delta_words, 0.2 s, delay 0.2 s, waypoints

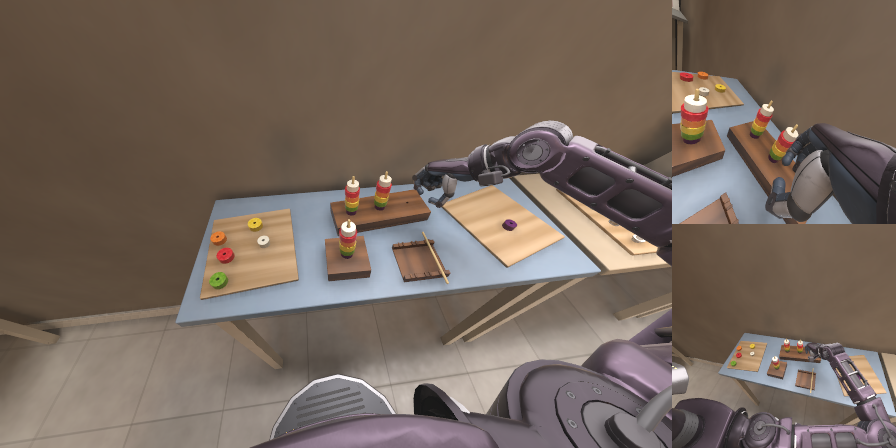R 191 336 362, -24 97 -6, -57 -9 82, 9, tips 14 22 90, 15 52 91, 5 37 61, -8 34 54, -18 33 49. Base. Camera 1352, 0 76 65, 100 0 0

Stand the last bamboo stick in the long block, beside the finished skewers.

R right 14 down 20 near 23 tipaway 3 ccw 17 tipright 3 close 2t500504500i499502501m500500502r500500502l500500501 B500500500
